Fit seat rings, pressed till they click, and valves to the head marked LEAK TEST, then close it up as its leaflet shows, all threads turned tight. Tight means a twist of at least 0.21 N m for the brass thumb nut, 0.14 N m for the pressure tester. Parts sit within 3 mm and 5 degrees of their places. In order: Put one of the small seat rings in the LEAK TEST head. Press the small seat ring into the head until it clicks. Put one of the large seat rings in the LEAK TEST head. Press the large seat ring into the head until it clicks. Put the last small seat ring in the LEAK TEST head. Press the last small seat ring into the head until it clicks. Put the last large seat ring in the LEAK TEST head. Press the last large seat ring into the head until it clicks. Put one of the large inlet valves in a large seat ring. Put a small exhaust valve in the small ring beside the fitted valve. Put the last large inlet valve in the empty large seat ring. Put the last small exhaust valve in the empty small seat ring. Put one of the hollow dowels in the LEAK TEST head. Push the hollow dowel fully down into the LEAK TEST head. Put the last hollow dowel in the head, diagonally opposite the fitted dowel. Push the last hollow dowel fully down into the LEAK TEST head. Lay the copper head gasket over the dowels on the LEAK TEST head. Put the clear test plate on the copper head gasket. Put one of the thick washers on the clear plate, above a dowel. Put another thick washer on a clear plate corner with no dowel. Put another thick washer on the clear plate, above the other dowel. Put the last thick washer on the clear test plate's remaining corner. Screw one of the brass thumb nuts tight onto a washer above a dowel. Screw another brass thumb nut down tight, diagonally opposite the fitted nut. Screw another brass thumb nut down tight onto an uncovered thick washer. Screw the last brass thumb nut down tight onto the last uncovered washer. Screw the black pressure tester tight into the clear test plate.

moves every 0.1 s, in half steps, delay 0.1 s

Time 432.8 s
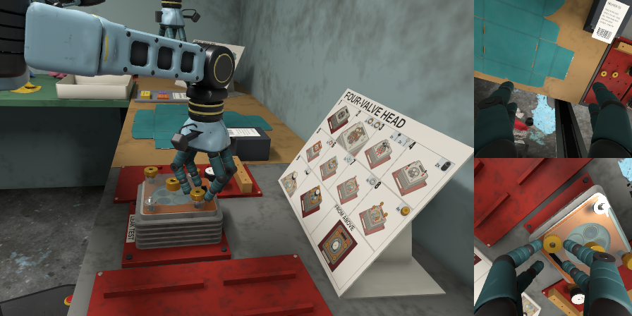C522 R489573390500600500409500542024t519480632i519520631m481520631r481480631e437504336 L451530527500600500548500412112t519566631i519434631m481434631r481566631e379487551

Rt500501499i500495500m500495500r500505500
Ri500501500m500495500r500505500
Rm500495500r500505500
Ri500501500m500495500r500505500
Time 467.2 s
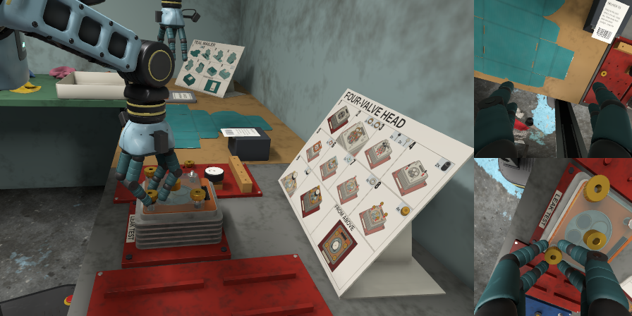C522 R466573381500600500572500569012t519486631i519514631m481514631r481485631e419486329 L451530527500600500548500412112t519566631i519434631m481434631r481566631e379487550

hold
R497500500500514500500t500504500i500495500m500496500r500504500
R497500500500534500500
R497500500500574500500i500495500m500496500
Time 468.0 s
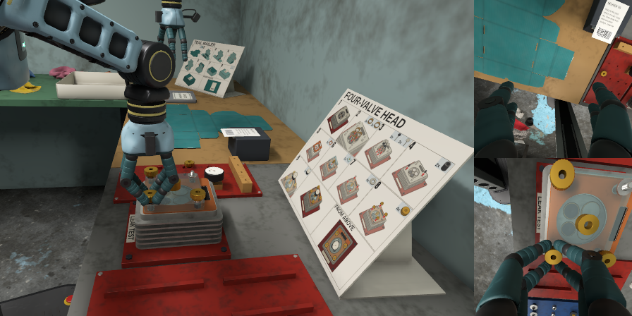C522 R466573381500600500600500510000t519492631i519507631m481509631r481491631e420486329 L451530527500600500548500412112t519566631i519434631m481434631r481566631e379487550

R497498500500652500500t500499500m500501499r500505500e499506499
R497500500501652499500t500502499i500495498m500495498r500503499
R497500500501652499500t500506497i500489495m500487495r500508496
R497500500500652500500t500510495i500484491m500481491r500513492
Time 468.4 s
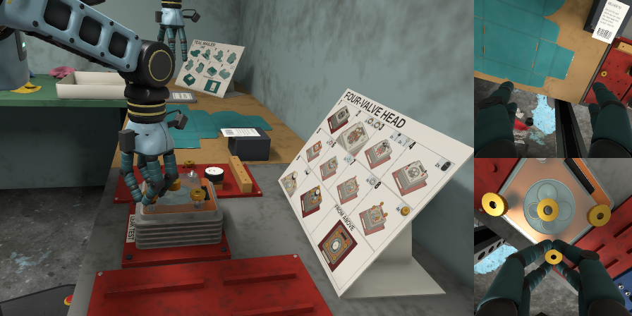C522 R466573381500600500570500429000t519492631i519506632m481510631r481493632e419486329 L451530527500600500548500412112t519566631i519434631m481434631r481566631e379487550

R497498500500652500500t500511495i500483491m500482492r500515492
R496498501500652500500
R496498501500652500500e501506499
R496498501500652500500
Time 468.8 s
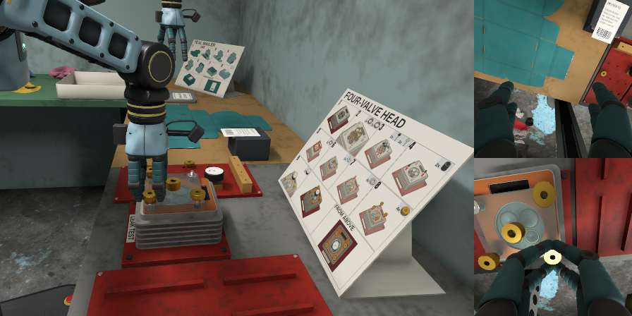C522 R466573381500600500488500401000t519494630i519505631m481506630r481495630e419486329 L451530527500600500548500412112t519566631i519434631m481434631r481566631e379487550

R496498501500652500500
R496498501500652500500
R497498503500652500500
R499498501500652500500
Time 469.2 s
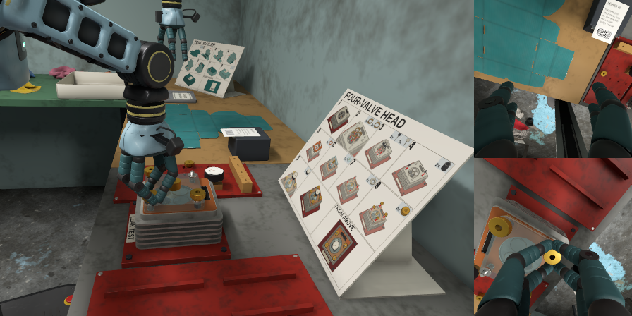C522 R466573381500600500415500447000t519493631i519505631m481506630r481494630e419486329 L451530527500600500548500412112t519566631i519434631m481434631r481566631e379487551

R499498501500652500500e501508499
R497498500500652500500
R497498500500652500500
R497498500500652500500
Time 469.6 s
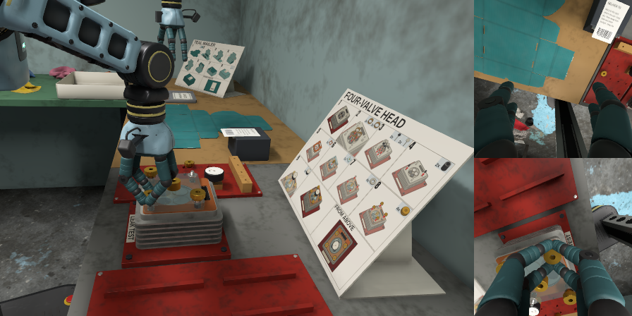C522 R466573381500600500406500533000t519493630i519505631m481506631r481494630e419487329 L451530527500600500548500412112t519566631i519434631m481434631r481566631e379488550

R497498500500652500500
R497498500500652500500
R497498500500652500500
R497498500500652500500e499504496
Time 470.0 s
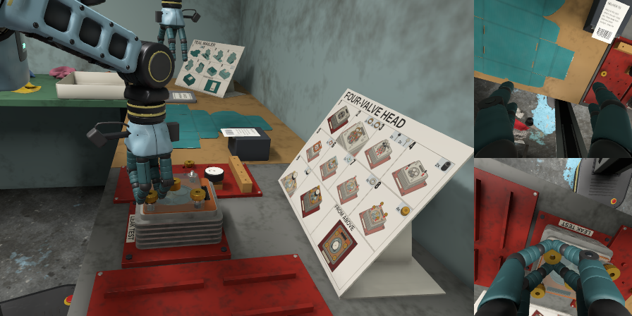C522 R467573381500600500467500594000t519494630i519505631m481506631r481494630e420486329 L451530527500600500548500412112t519566631i519434631m481434631r481566631e379487550

R497498500501644499500
R497498500501602499500
hold
hold
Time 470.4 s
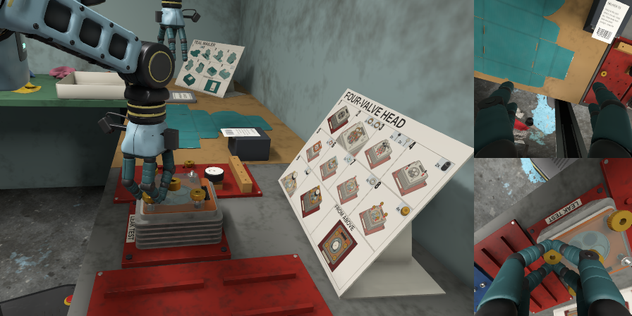C522 R467573381501600500540500591000t519494630i519505631m481506631r481495630e419487329 L451530527500600500548500412112t519566631i519434631m481434631r481566631e379487550

R494498500500504500500
Rt499507497i500488495m500489495r500509496
hold
R496498501500496500500i500488494
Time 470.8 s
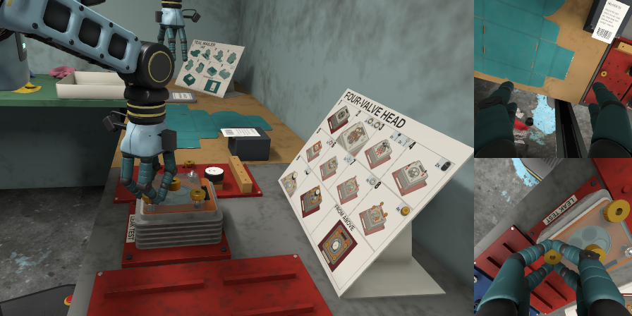C522 R467573381500600500544500590000t519494630i519505631m481506631r481494630e419486329 L451530527500600500548500412112t519566631i519434631m481434631r481566631e379487550

R496498501500486500500t500504498i500493496m500493496r500505497
R497498500500468500500t500497500i500502499m500502499r500497500
R497498500500430500500t500493501i500509500m500508501r500492501
R496498501500394500500t500492501m500509501r500492501
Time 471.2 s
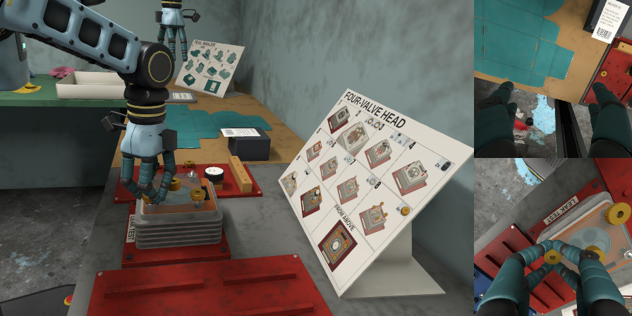C522 R467573381500600500534500594000t519492630i519507631m481507630r481493630e419486329 L451530527500600500548500412112t519566631i519434631m481434631r481566631e379487550

R496498501500370500500i500508500m500509501r500493501
R497498500500362500500i500504500m500507500e501506499
R497498500499360499500m500502500r500499500
R499498501499358499500m500499500
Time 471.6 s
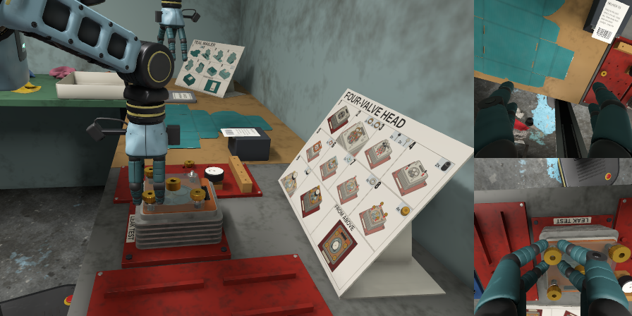C522 R466573381500600501462499592013t519485631i519515631m481516631r481485631e419487329 L451530527500600500548500412112t519566631i519434631m481434631r481566631e379487550

R497498500499358499500
R499498501500358500500
R497498500500358500500
R497498500500358500500
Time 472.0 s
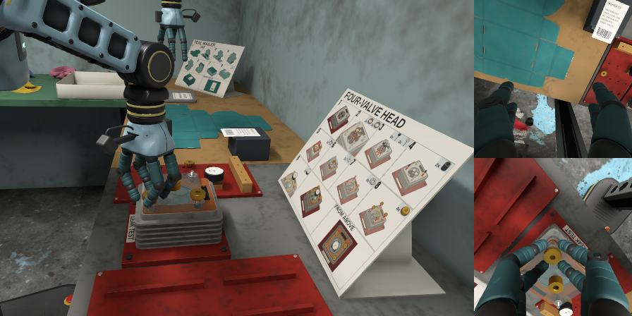C522 R466573381500600500406500533013t519485631i519515631m481515631r481485631e419486329 L451530527500600500548500412112t519566631i519434631m481434631r481566631e379487550

R497498500499360499500e503508500
R497498500499360499500
R499498501500360500500
R497500500500358500500
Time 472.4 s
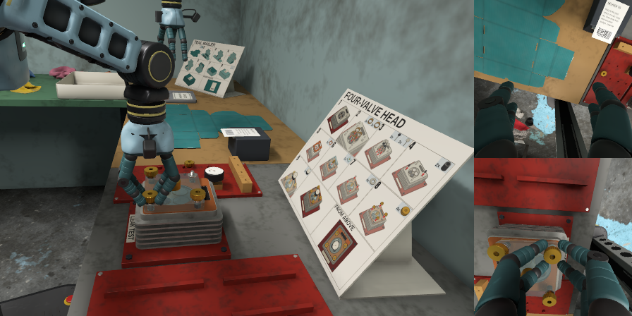C522 R466573381500600500412500453013t519485631i519515631m481515631r481485631e419487329 L451530527500600500548500412112t519566631i519434631m481434631r481566631e379487550

R497500500500358500500
R497498500500358500500
R496498501500358500500
R499498501501360499500e500504500
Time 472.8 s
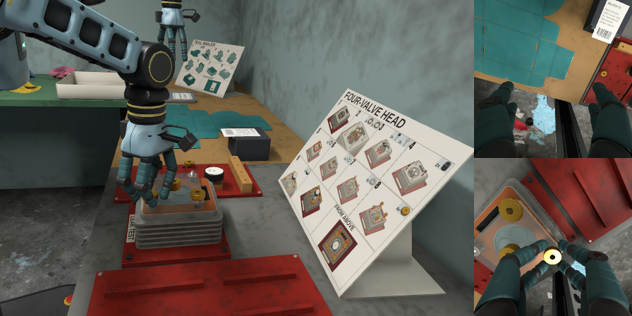C522 R466573381500600500476500403013t519485631i519515631m481515631r481485631e420486329 L451530527500600500548500412112t519566631i519434631m481434631r481566631e379487550

R499498501501360499500
R499498501501360499500
R497498500499358499500
R497498500499358499500
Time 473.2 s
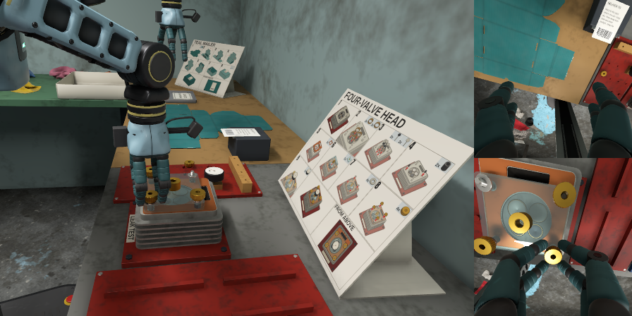C522 R466573381500600500555500417013t519485631i519515631m481515631r481485631e419486329 L451530527500600500548500412112t519566631i519434631m481434631r481566631e379487550

R497498500500358500500
R497498500500358500500e503508500
R497500500500360500500
R497500500500366500500
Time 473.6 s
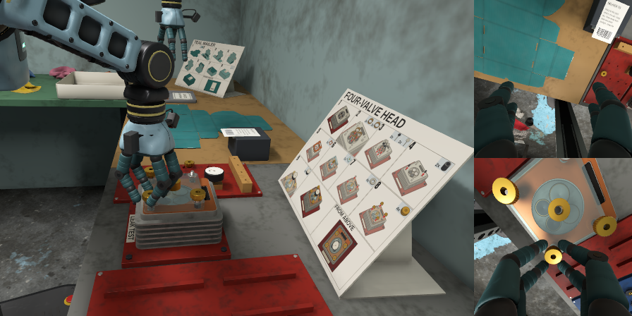C522 R466573381500600500599500486013t519485631i519515631m481515631r481485631e419486329 L451530527500600500548500412112t519566631i519434631m481434631r481566631e379487550

R497500500500406500500
R497498503500450500500
hold
hold
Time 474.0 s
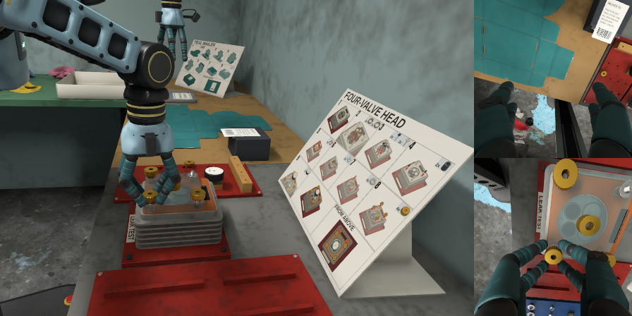C522 R466573381500600500593500537013t519485631i519515631m481515631r481485631e419486329 L451530527500600500548500412112t519566631i519434631m481434631r481566631e379487550

R497498500
R497498500500502500500t500506500i500495500m500495500r500505500
R497498500500514500500
R497498500500532500500t500506500i500495500m500495500r500505500
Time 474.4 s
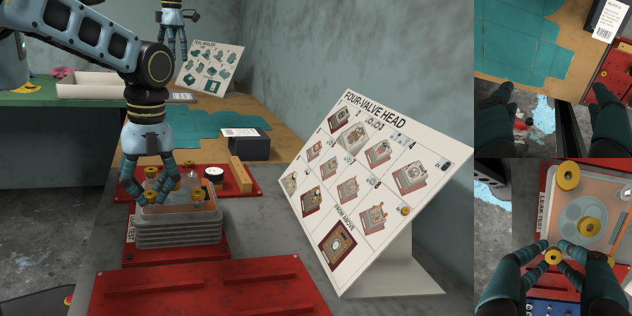C522 R466573381500600500594500535007t519489632i519512631m481512631r481488631e419486329 L451530527500600500548500412112t519566631i519434631m481434631r481566631e379487550

R497500500500570500500t500506500i500495500m500495500r500506500
R497500500500608500500t500505500i500495500m500494500r500501500
R497500500500634500500i500495500m500499500
R497498500500642500500t499503498i500496498m500494497r500505498
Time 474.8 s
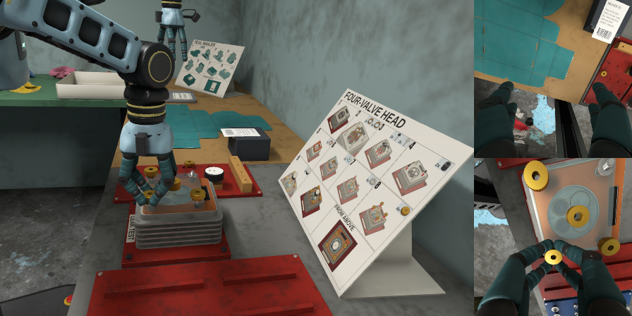C522 R466573381500600500599500483000t519493632i519508632m481510632r481491632e420486329 L451530527500600500548500412112t519566631i519434631m481434631r481566631e379487550

R497500500500644500500t499508496i500489495m500487494r500513495e503510500
R497500500500646500500t500512493i500483490m500480489r500519490
R497498500500646500500t500513493i500482490m500481490r500518490
R497498500500646500500r500517490
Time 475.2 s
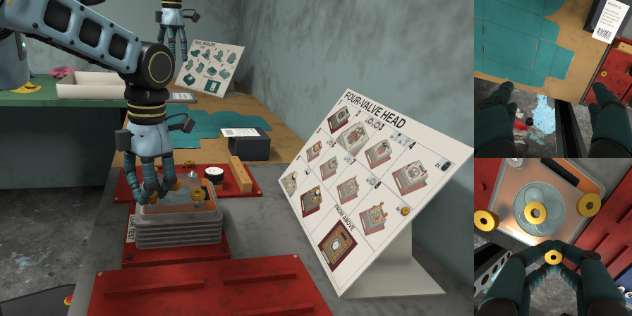C522 R466573381500600500552500415000t519498629i519504629m481503629r481497629e419486329 L451530527500600500548500412112t519566631i519434631m481434631r481566631e379487551

R497496500500646500500r500515492
R496496501500646500500
R496496501500646500500
R496496501500646500500e499506499
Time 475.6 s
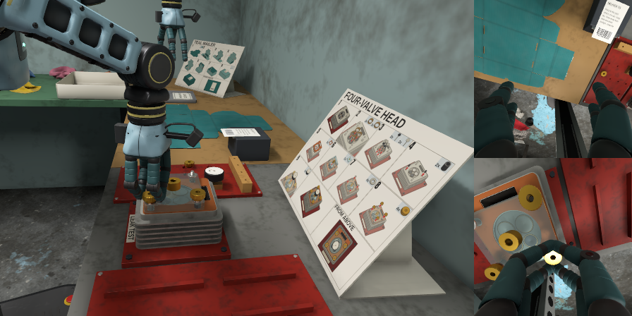C522 R467573381500600501469501405000t519498629i519504629m481503629r481497629e420486329 L451530527500600500548500412112t519566631i519434631m481434631r481566631e379487551

R497496500500646500500
R496496501500646500500
R496496501500646500500
R496496501500646500500
